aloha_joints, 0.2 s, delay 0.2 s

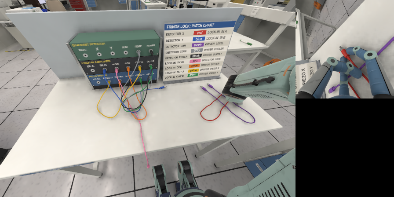R joints 30 -5 125 -78 22 -73, 391 -338 875, 32 -70 -64, -26 58 -77, 23, tips 0 28 103, 14 5 145, -15 5 145. Torso joints 36. Base. Head -9 49. Camera 96 199 1276, 65 -10 -75, -15 -99 0
[0.526, -0.084, 2.190, -1.364, 0.389, -1.271, 0.16, 0.000, 0.028, 0.103, 0.014, 0.005, 0.145, -0.015, 0.005, 0.145, 0.036, 0.000, 0.000, 0.000, -0.150, 0.851]

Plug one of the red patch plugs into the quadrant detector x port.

[0.526, -0.078, 2.189, -1.372, 0.387, -1.262, 0.25, 0.000, 0.028, 0.102, 0.017, 0.021, 0.150, -0.016, 0.021, 0.150, 0.036, 0.000, 0.000, 0.000, -0.153, 0.851]
